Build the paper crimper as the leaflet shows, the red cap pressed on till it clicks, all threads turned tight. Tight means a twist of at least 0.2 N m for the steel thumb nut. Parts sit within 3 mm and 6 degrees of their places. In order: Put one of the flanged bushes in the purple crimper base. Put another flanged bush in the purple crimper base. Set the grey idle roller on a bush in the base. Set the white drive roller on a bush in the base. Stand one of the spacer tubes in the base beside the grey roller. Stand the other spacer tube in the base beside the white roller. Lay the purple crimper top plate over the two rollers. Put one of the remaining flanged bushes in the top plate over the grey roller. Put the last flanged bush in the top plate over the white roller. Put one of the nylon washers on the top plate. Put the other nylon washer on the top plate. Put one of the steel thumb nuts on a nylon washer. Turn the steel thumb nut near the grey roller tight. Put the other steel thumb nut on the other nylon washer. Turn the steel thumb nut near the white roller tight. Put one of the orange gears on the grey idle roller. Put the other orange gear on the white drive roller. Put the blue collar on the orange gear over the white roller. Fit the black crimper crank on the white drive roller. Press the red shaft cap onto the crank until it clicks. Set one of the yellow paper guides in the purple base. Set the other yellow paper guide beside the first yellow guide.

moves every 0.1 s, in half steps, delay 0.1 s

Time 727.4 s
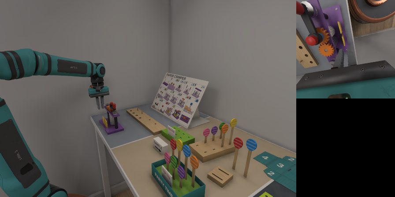C518 R424590491499600500413499452013

R467420482
R462420479501500498540
R459422475501500498540
R461428476500500500540
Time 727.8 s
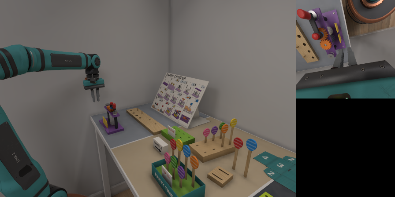C518 R419579489500600500413500451025

R468444480500500500540
R477460487500500500526
R486476492
hold
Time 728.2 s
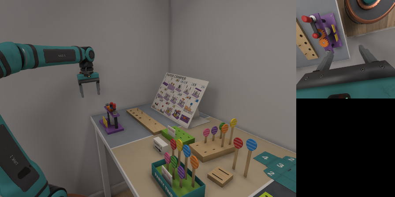C518 R414570486500600500413500452080

hold
hold
R499498497
hold
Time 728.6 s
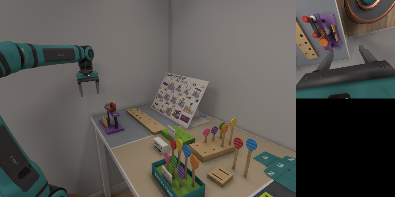C518 R414569486500600500413500452080

hold
hold
hold
hold
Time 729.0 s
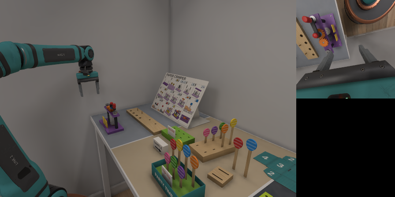C518 R414569486500600500413500452080

hold
hold
hold
hold
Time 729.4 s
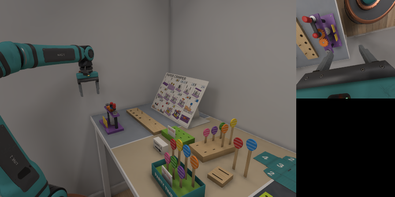C518 R414569486500600500413500452080

hold
hold
hold
hold
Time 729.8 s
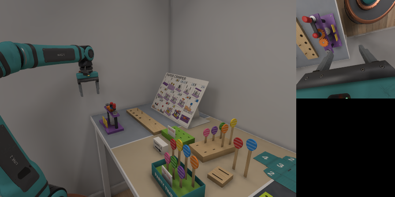C518 R414569486500600500413500452080

hold
hold
hold
hold
